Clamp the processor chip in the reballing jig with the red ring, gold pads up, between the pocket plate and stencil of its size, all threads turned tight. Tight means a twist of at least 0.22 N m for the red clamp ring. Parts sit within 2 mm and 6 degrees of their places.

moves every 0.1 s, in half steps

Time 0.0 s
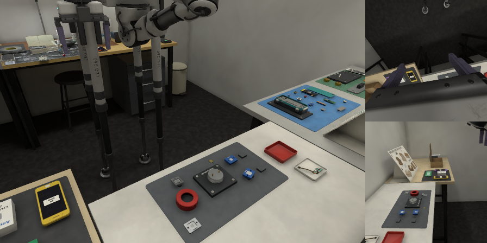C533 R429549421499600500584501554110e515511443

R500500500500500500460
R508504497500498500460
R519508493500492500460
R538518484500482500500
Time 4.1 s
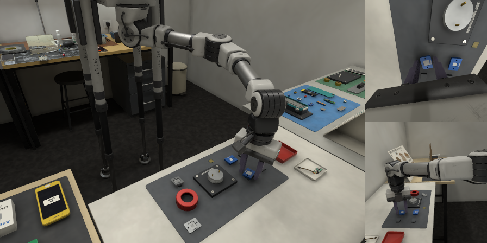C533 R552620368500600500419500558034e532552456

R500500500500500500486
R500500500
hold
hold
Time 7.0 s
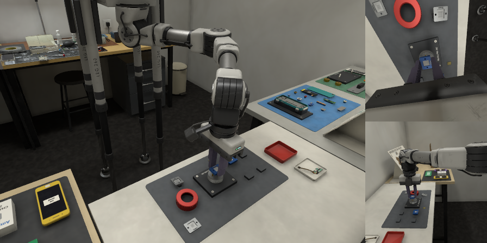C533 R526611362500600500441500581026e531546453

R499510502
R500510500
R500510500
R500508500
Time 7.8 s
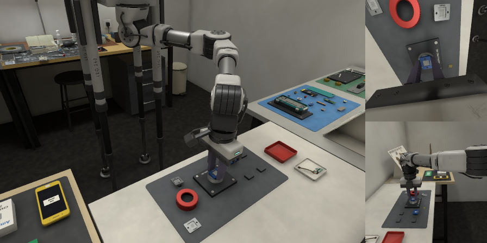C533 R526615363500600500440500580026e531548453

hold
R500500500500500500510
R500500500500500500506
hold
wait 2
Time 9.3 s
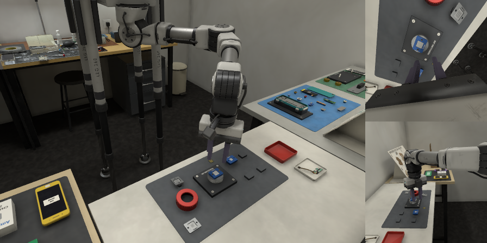C533 R528610375501600500402501519032e536545465

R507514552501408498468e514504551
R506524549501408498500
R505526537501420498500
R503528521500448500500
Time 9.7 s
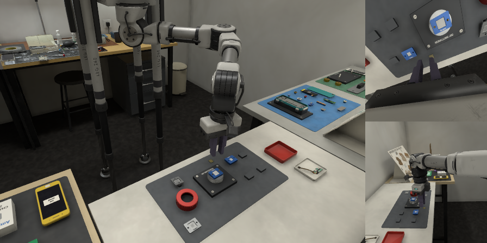C533 R529615385501600501411501454011e539546474

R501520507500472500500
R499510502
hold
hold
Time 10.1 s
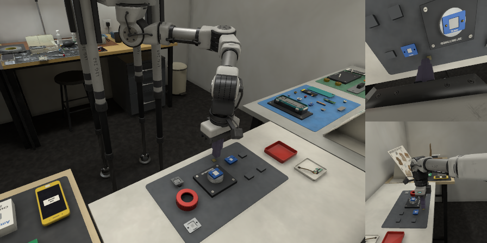C533 R529617386501600501418501443000e539548475

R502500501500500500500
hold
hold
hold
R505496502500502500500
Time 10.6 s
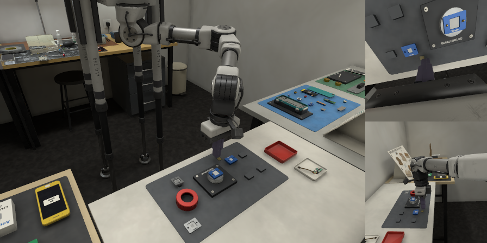C533 R529617386501600501418501443000e539548475

R514494504500504500500
R524494509500508500500
R529498513500510500500
R525502512500508500500
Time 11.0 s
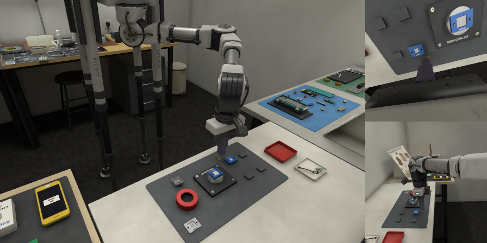C533 R534616388501600501415501448000e539547477

R518504508
R510504502500502500500
hold
R500500500
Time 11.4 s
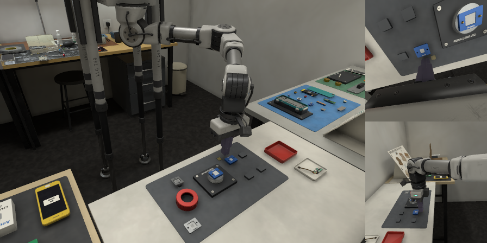C533 R537617389501600501414501450000e539547478

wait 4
R500502500
R498506499
R498512499
R498512499
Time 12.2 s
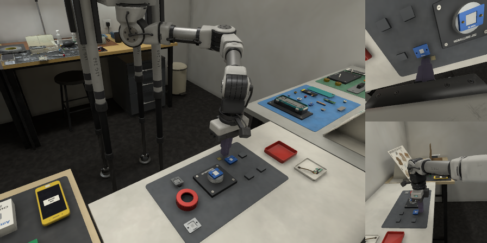C533 R536618389501600501414501450000e539548478

R500512500
R500512500
R500512500
R500510500
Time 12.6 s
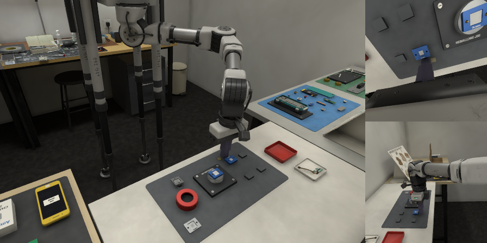C533 R536621389501600501414501450000e539549478

hold
R500500500
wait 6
R496502498
R493504497
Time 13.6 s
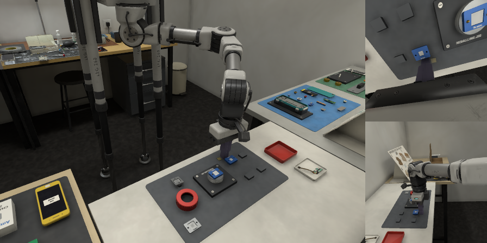C533 R536621388501600501414501449000e539549478

R490504493499500502500
R488504492
R486504492
R486504492500502500500
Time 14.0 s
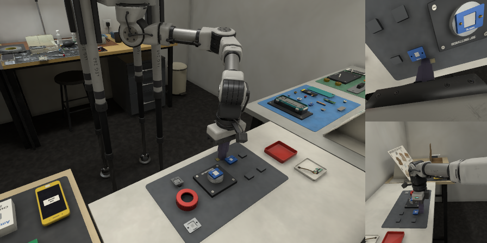C533 R534621387501600500414500449000e539550477

R488504492500508500500
R490504493500514500500
R493504492500524500500
R493504492500532500500
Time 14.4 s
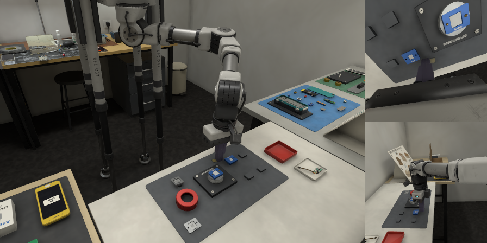C533 R532621385501600500409500459000e539550475

R494504493500536500500
R494504493500538500500
R494504493500536500500
R493504492500536500500
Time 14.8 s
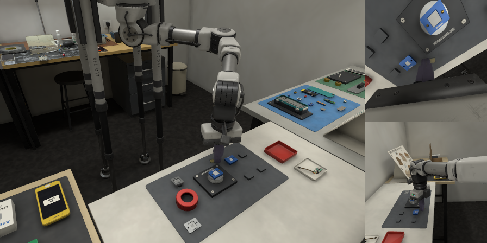C533 R530621384501600499401501485000e538549474

R492504494500536500500
R494504495501536498500
R491504496502538501500
R491504496502538501500
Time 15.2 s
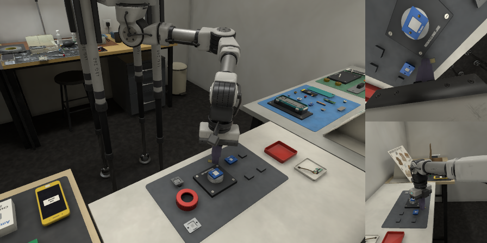C533 R528621383501600499401501513000e538549472

R491504496500536500500
R490504498500536500500
R488504497500538500500
R490504498500538500500
